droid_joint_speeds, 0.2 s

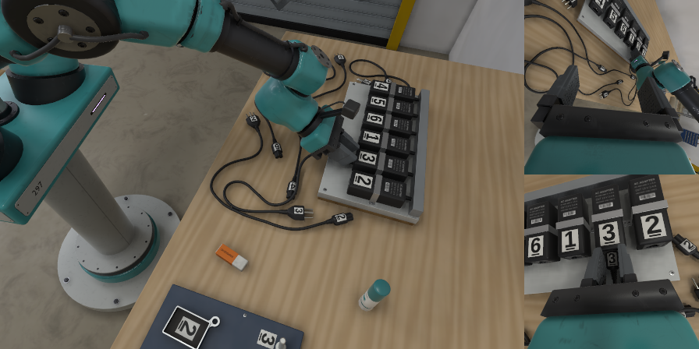R joints -19 64 71 77 -35 105, 819 1 59, 81 -12 -58, -15 -99 0, 22. L joints 6 20 108 61 13 128, 627 280 236, 71 -36 -60, 6 -83 56, 94. Camera 718 -462 580, -10 58 -81, 98 18 0

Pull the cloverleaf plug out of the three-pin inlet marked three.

[-0.02, -0.02, 0.06, -0.05, -0.02, 0.07, 0.99, 0.00, 0.00, 0.00, 0.00, 0.00, 0.00, 0.00]
